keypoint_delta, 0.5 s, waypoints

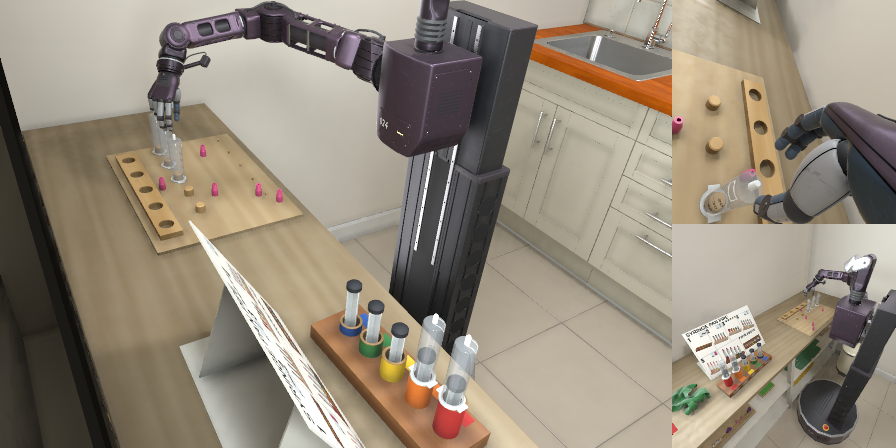R -371 592 1284, 1 100 0, -15 0 -99, 44, tips 12 11 105, 20 68 105, 5 68 106, -9 34 55, -18 33 50. Base. Camera 765, 3 56 83, 100 -6 0

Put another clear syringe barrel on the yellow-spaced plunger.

R499529505500501493502501505t500505499i500497500m500497499r500500499l500500500 B500500500
